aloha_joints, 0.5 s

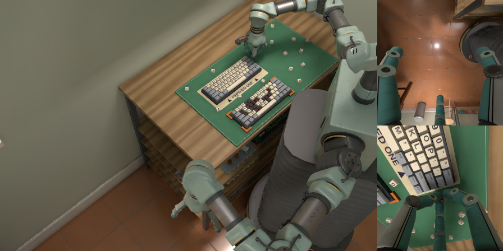R joints 75 71 -81 105 -129 103 -101, 432 -422 70, 0 0 -100, 23 -97 0, 8, tips 0 -6 145, 13 7 146, -14 7 146. L joints 120 74 -105 107 -122 125 -100, 402 433 245, 0 0 -100, 0 -100 0, 142, tips 0 82 147, 71 -41 147, -71 -41 147. Torso joints 343. Base. Camera 257 825 1386, 21 -50 -84, -94 -34 -4
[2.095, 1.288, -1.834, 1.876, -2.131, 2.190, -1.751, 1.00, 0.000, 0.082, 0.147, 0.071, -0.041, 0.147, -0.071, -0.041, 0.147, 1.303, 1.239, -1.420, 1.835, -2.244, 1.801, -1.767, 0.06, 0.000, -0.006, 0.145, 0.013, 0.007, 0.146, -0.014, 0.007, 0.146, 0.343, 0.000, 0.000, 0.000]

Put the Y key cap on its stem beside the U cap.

[2.095, 1.288, -1.834, 1.876, -2.131, 2.189, -1.751, 1.00, 0.000, 0.082, 0.147, 0.071, -0.041, 0.147, -0.071, -0.041, 0.147, 1.192, 1.150, -1.292, 2.063, -2.357, 1.923, -0.667, 0.00, 0.000, -0.003, 0.144, 0.006, 0.004, 0.143, -0.008, 0.004, 0.143, 0.343, 0.000, 0.000, 0.000]
